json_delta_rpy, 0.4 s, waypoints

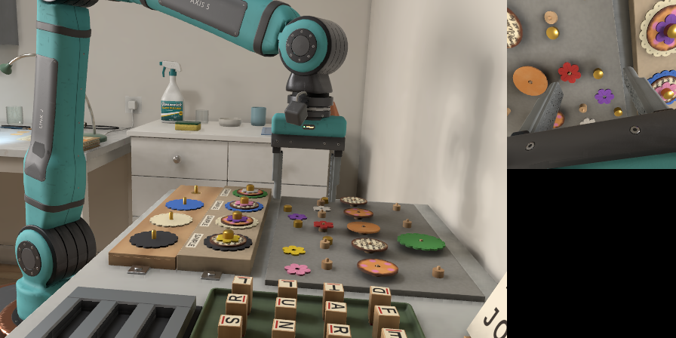R 659 -100 70, -1 0 -100, -97 -25 0, 75. Camera 847 -838 264, -34 92 -21, 93 36 3

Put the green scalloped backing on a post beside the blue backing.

{"arm": {"position": {"x": 166.8, "y": -3.3, "z": -13.9}, "rotation": {"roll": 0.0, "pitch": -0.3, "yaw": 0.0}}}
